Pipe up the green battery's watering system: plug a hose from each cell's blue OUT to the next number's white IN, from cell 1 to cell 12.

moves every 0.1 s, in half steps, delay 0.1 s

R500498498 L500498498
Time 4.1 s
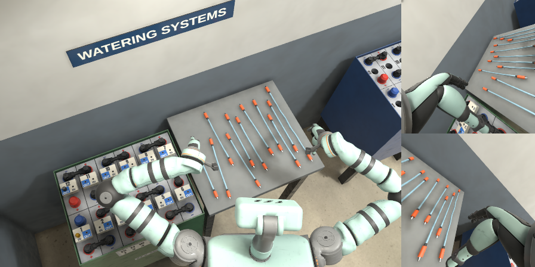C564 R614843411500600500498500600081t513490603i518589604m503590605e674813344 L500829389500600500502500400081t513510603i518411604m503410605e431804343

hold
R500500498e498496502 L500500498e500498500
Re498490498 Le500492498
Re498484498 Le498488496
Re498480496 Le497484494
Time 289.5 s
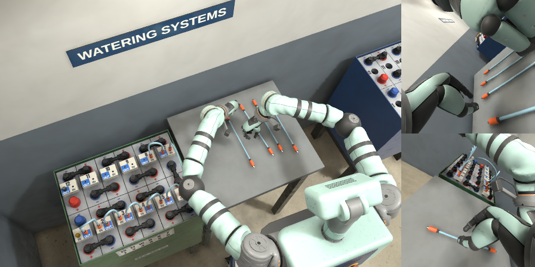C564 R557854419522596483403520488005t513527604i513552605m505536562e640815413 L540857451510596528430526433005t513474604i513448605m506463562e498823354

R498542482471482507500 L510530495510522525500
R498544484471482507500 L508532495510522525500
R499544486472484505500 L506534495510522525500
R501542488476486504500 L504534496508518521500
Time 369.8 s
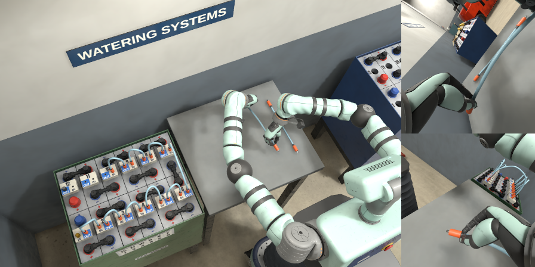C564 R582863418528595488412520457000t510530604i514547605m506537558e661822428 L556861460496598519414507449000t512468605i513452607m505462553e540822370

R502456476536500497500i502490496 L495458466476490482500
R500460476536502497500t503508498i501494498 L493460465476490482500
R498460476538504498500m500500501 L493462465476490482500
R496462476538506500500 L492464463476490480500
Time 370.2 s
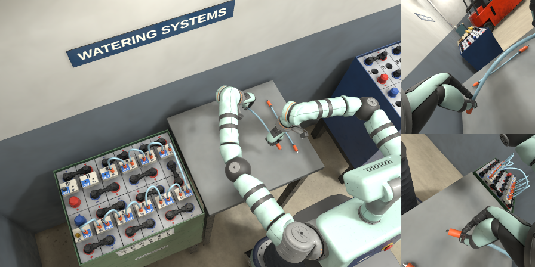C564 R582852413530593518412535467000t511530604i514546605m506537558e659807429 L555851452511599499420508440000t512468605i513452607m505462553e537816369

R496464476536508501500 L490464461476488480500
R492464477534508501500 L490466459476488480500
R490464477536508503500 L488466457476488480500
R486466475537510505500 L483468453478486480500
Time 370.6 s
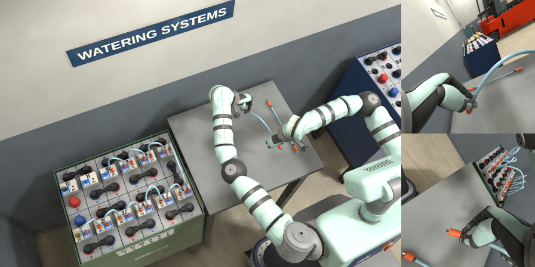C564 R580846410531587539411541481000t510530605i514546605m506537559e654798426 L553845445525596485426508433000t512468605i513452607m505462553e534815366

R481466474535510507500 L481468450478486478500
R473464466529504507500 L468466443480484480500t505469485i507533483e464516463
R462464463521498506500 L454466440487482485500t505465481i508537478
R459474468512494503500 L447476449493484493500t506461477i509540474
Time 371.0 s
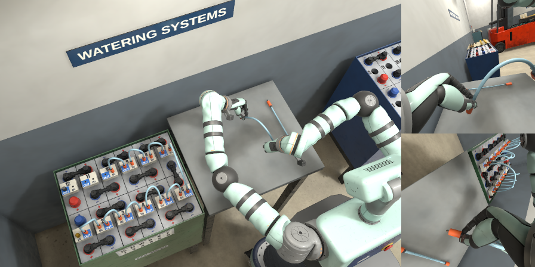C564 R575838405530575558408539497000t510530605i514546605m506537559e645786419 L548837434542587474436507424000t512468605i513452607m505462553e525816359

R459484476504492502500 L450484463498488496500t507458473i510543470
R477492488500494502500 L470494481i510543469m500500499
R496496498 Lt506464480i509538477m500499498
Lt504471486i506532484
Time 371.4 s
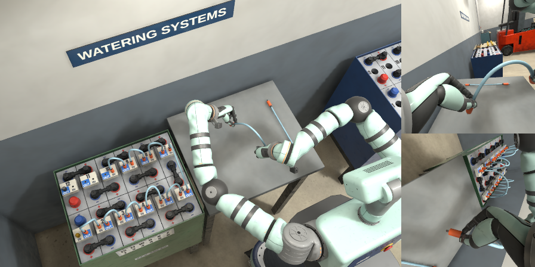C564 R567834399527572563408538495000t510530605i514546605m506537559e638784413 L537834426547585475444508418000t512467605i513452607m505462553e518817350

Lt504474488i506529486
L504496496m500500501
hold
Rt503507498i501495498
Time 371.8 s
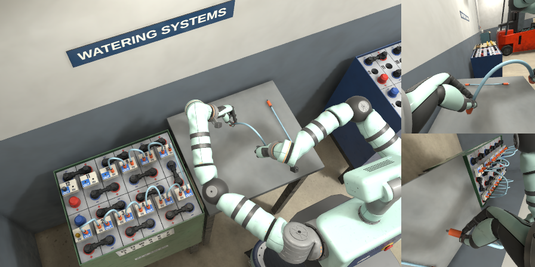C564 R567834400526573563408538495000t510530605i514546605m506537559e638784413 L538834426547585475443507418000t512468605i513452607m505461551e518817350

R504496500t503501499i500501499m500500501
Rt502493500i499509500m500500503 L504496500
Rt502490500i499512500
R504494498t501490500
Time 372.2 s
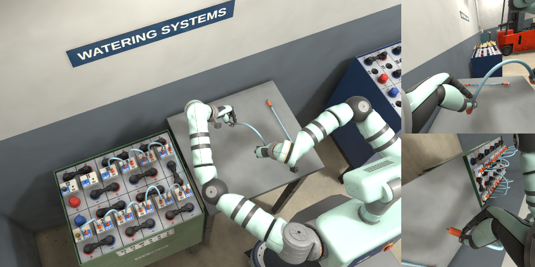C564 R567834400526573563408538495001t512529604i514549605m506537560e638784413 L537834426547585475443507418000t512468605i513452607m505462552e518817350

R504492496t500494500
R501484494t500498500
R499470490
R496454482
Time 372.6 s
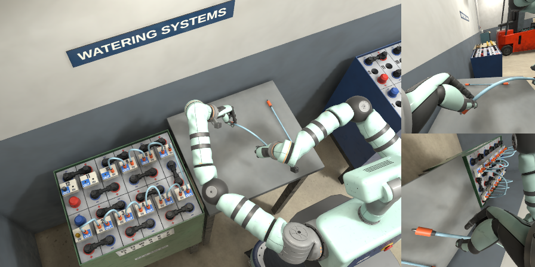C564 R567833399526573563408538495015t513520604i513559605m506537562e638783412 L537834426547585475443507418000t512468605i513453607m505462552e518817350

R492436475e488474477
R491430471
R493438473
R498452478 L504496498500498500500
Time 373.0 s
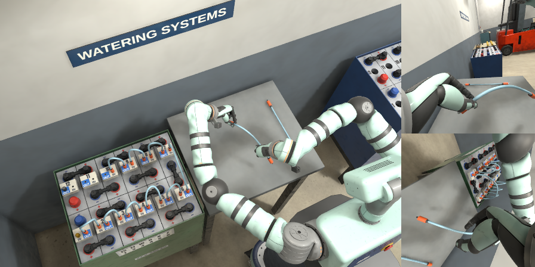C564 R564819394527573563408538495015t513520604i513559605m506537562e636775406 L537834426547585475443507418000t512468606i513453607m505462552e518817350

R503466486
R505476491500500500500
R508486495 L502496498
R508492499
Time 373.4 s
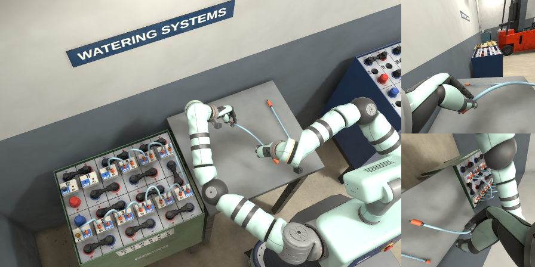C564 R564813391527573563408538495015t513520604i513559605m506537562e636772404 L537834426547585475444507417000t512468605i513453607m505462552e518817350

hold
hold
L504496498498500500500
hold
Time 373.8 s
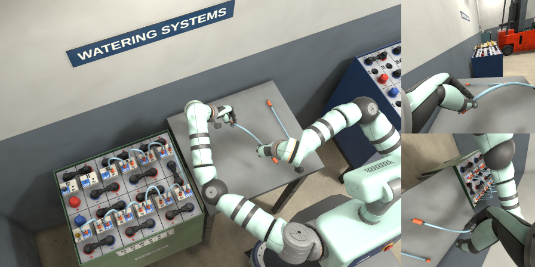C564 R565812391527573563408538495015t513520604i513559605m506537562e636771404 L537834426547585475444507417000t512468605i513453607m505462552e518817350

hold
hold
hold
R504496500 L506496499
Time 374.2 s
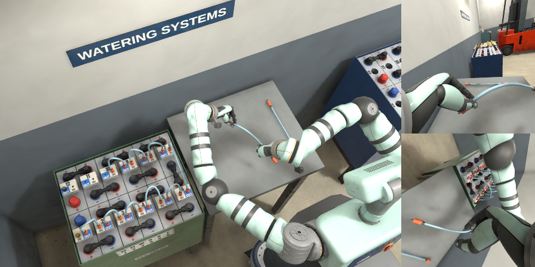C564 R565812391527573563408538495015t513520604i513559605m506537562e636771404 L537834426547584475444507417000t512468605i513453607m505462552e518817350

hold
hold
hold
hold
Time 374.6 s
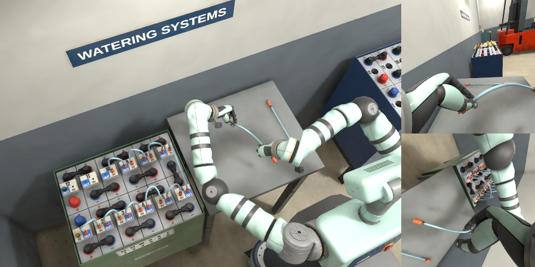C564 R565812391527573563408538495015t513520604i513559605m506537562e637771404 L537834426547584475444507417000t512468605i513453607m505462552e518817350

R508518497498500496500t500503500i500499500
R510542497493498491500t500506500i500496500
R512560497491498485500
R514572495486498479500t500505500i500496500
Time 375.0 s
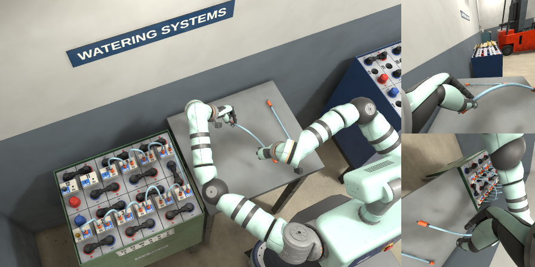C564 R566821391531573560411544492010t513524605i513556605m506537562e635775406 L537834426547584475444507417000t512468605i513453607m505462552e518817350

R514576495484498475500i500496500
R514576499486498475500t500505499i500495499
R513564505488498481500t502518494i503483494m500500498
R513550509491498487500t500503499i500497499m499500500
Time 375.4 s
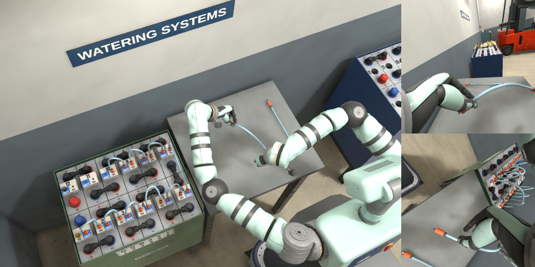C564 R569836390542573554419557486003t513529604i513551605m506537562e632783407 L537834426547584475444507417000t512468605i513453607m505462552e518817350

R511536511t501510496i501491497m500500499e497538512
R509522511498500498500t499492503i498507503m500500501
R507510507t499492502m500500501
R505504506
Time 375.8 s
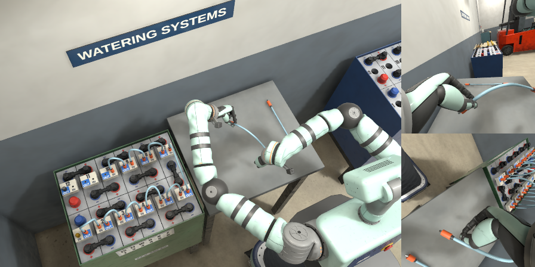C564 R570844393545573551422560483000t513533603i514547604m506537562e632790409 L537834426547584475444507417000t512468605i513453607m505462552e518817350

hold
hold
hold
R506500495500492496500
R507502491501484490500
